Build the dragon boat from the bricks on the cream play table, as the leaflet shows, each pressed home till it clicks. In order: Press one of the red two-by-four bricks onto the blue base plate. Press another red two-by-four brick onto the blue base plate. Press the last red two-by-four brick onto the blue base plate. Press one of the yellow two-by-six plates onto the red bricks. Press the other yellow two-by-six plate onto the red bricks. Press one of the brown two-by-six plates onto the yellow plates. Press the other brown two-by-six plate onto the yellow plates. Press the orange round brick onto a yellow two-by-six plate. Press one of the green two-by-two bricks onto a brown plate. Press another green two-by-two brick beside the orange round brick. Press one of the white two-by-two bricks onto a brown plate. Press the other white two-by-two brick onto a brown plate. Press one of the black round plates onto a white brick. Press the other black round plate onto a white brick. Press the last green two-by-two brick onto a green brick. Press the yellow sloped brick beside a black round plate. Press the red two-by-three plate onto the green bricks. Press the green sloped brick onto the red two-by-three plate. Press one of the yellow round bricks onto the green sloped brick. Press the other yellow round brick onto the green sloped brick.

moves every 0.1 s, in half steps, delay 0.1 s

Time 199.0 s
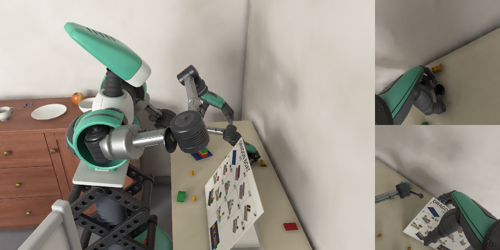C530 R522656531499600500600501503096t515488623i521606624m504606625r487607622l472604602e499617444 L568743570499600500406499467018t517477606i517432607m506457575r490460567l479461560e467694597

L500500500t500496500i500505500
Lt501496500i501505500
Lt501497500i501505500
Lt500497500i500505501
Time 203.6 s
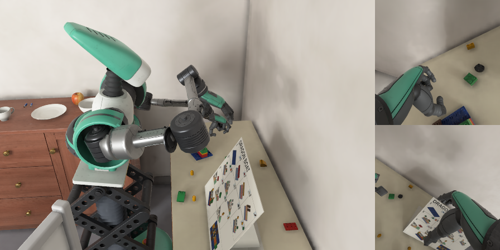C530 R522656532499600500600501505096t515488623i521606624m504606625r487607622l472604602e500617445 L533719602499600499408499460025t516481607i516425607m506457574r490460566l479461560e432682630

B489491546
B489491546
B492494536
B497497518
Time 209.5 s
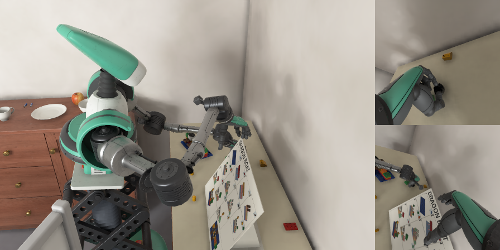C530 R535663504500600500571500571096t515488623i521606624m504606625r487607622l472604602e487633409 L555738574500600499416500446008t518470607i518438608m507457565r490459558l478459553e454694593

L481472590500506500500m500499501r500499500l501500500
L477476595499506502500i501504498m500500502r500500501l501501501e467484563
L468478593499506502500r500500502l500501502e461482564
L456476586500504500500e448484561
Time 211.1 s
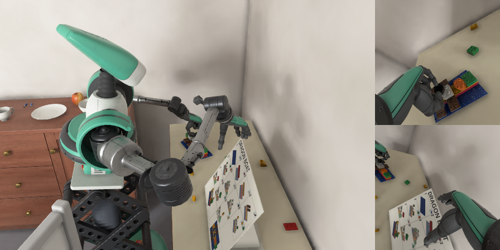C530 R535663504500600500571500571096t515488623i521606624m504606625r487607622l472604602e487633409 L504723609500600500410500457008t517470607i518438608m507455563r490457556l478459551e402674631

L500506500499500502500
L500500500
hold
hold
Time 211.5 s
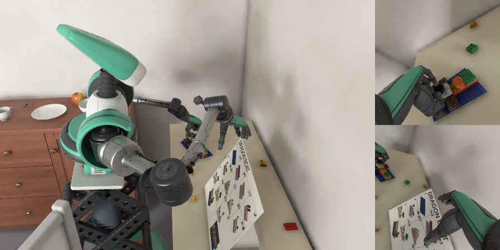C530 R535663504500600500571500571096t515488623i521606624m504606625r487607622l472604602e487633409 L504725609500600499410499457008t517470607i518438608m507455563r490457556l478459551e402674631

hold
L503508497500498500500
L503516493500496497500
L502516494e501506496
L501510498
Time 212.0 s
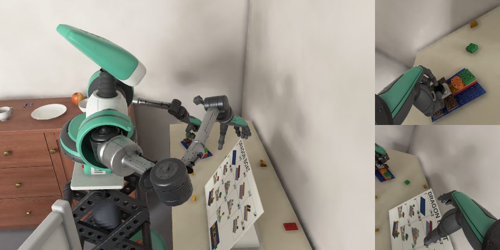C530 R535663504500600500571500571096t515488623i521606624m504606625r487607622l472604602e487633409 L504727608501600499410500456008t517470607i518438608m507455563r490457556l478459551e402676630

L500504500
hold
hold
hold
hold
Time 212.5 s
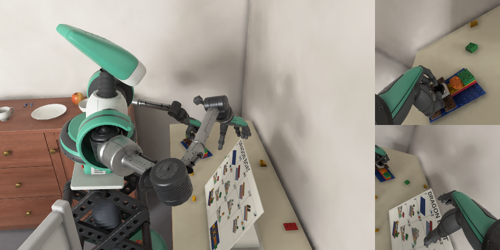C530 R535663504500600500571500571096t515488623i521606624m504606625r487607622l472604602e487633409 L504728608501600499410500456008t517470607i518438608m507455563r490457556l478459551e402676630

L500506500
L500510500
L500512500
L499518502
L499520502
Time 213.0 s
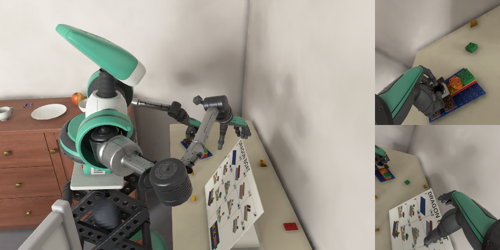C530 R535663504500600500571500571096t515488623i521606624m504606625r487607622l472604602e487633409 L504728608501600499410501456008t517470606i518438608m507455563r490457556l478459551e402676630

L500518500
L500520500
L500518500
L500514500
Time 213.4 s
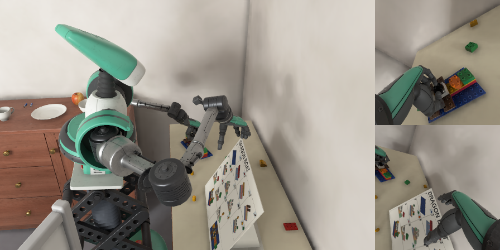C530 R534663503500600500571500571096t515488623i521606624m504606625r487607622l472604602e487633409 L504729608502600499410501456008t517470606i518438607m507455563r490457556l478459551e402677629

L500508500
L500504500
L500500500
hold
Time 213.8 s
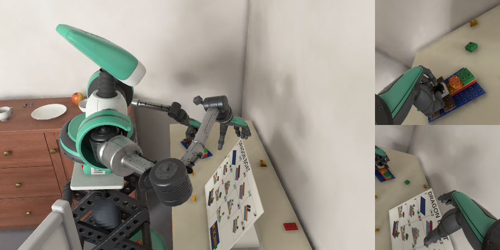C530 R535663504500600500571500571096t515488623i521606624m504606625r487607622l472604602e487633409 L504729608501600499410501456008t517470606i518438608m507455563r490457556l478459551e402677629

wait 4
L500500500t500498499i500504499
Lt499500500i500501500
Lt500501500i500499500
L499498502t500502500i500498500
L499492502t500503500i500497500
L500484500t500503500i500496500
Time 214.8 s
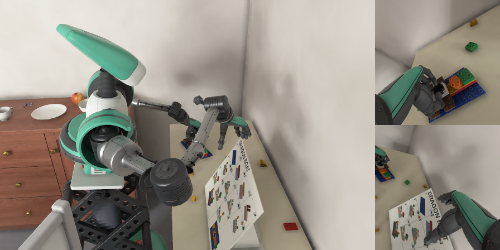C530 R535663504500600500571500571096t515488623i521606624m504606625r487607622l472604602e487633409 L504729608501600499410500456010t517471607i518437608m507455563r490457556l478459551e402676629

L500472500t500503500i499495500m500501503r500501502l500501502
L500462500m500501506r500503504l501502503
L501458498m500500506r500502506l501502505
L500460500m500500506r500501504l501501503
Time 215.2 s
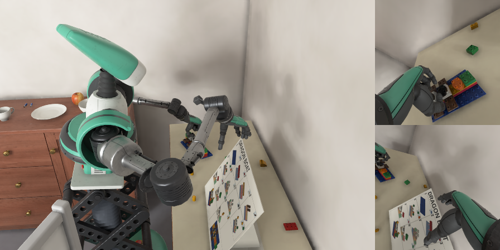C530 R535663504500600500571500571096t515488623i521606624m504606625r487607622l472604602e487633409 L504723608501600499410500456016t517474607i517432608m507456566r490459558l478460553e402674631

L500470500m500501505
L500484500r500500502l500500502
Lm500500502
Lr500500502
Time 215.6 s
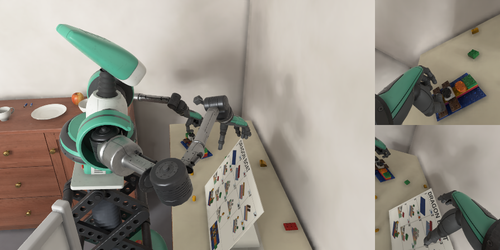C530 R535663504500600500571500571096t515488623i521606624m504606625r487607622l472604602e487633409 L504717608501600499410500456016t517475607i517431608m507457573r490460563l479461556e403672632

Lr500500502l500500502
Lr500500502
hold
Ll501500501
hold
Lt500502504i500497506m499500505
Lt501512513i501485515m498495523
Lt500525517i502472516m498472544
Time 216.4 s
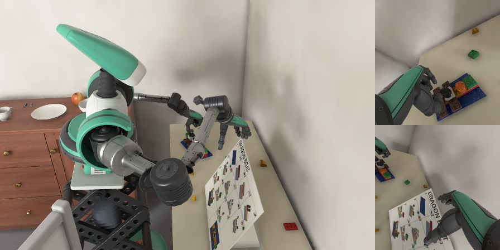C530 R535663504500600500571500571096t515488623i521606624m504606625r487607622l472604602e487633409 L504717608501600499410500456019t517476609i517429613m506456578r490460566l479461560e403672632

Lt500530511i505471508m501449542
Lt498524503i502486502m504449526
Lt498513499i504493499m501465506
Lt498506499m500483500
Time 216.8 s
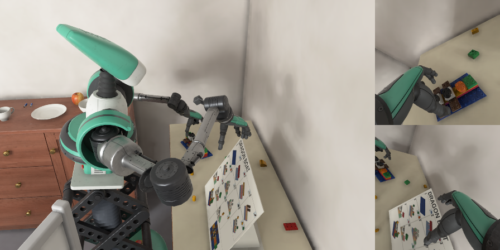C530 R535663504500600500571500571096t515488623i521606624m504606625r487607622l472604602e487633409 L504717608501600499410500456093t516509624i521396625m507405626r490460566l479461560e403672632

hold
hold
L512502492t500497501i500503501m500503500
L527506483500498500500t500492501i500509501m500509500
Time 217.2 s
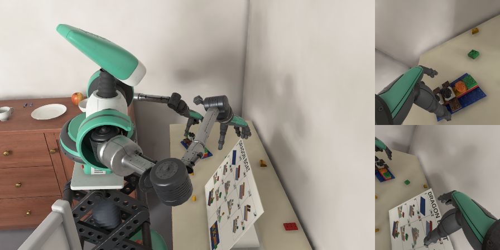C530 R535663504500600500571500571096t515488623i521606624m504606625r487607622l472604602e487633409 L505717608501600499410500456096t515512623i524395624m506394625r490460566l479461560e404674632

L543512473500494500500t500489501i500512501m500512500
L556516463500492500500t500488500i500511499m500512500
L569518453500490500500t500488500i500510499m500512500
L578520445500490500500t500488500i500511500m500512500
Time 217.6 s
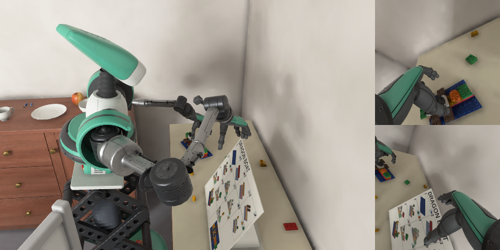C530 R535663504500600500571500571096t515488623i521606624m504606625r487607622l472604602e487633409 L513719603501600499412500452079t515501624i523408626m506407625r490460566l479461560e413682627

L581522442500490500500t500497500i500502500m500501500
L579522443501490498500t500493500i500503500m500502500r500500499l500500499
L577522447501490498500t500498500i500502500m500503500r499500500l500500499
L570522451500490500500t500496500i500505500m500505500l499500500
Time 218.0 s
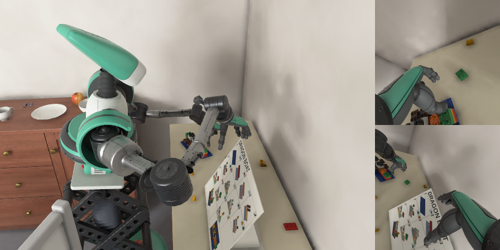C530 R535663504500600500571500571096t515488623i521606624m504606625r487607622l472604602e487633409 L533725589500600499416499445059t515490624i523416625m506415625r490460566l479461559e437693610

L558522460500492500500t500501500i500501500m500501500r500500501l500500501
L545522470501494498500t500495500i500502500m500501500r501500500l501500500
L527522483t500498500i500502500m500502500l501500500e522498482
L511518493t500498500i500502500m500502500
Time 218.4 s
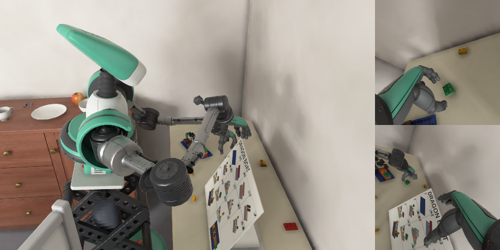C530 R535663504500600500571500571096t515488623i521606624m504606625r487607622l472604602e487633409 L544729581499600500419499441055t515488624i523419625m506418625r490460566l479461560e446694602

L501512498t500494500i500504500m500505500r500500498l500500499
Lt500499500i500501500m500501500r499500500l500500501
Lt500501500i500499500l500500501
Lr500500501
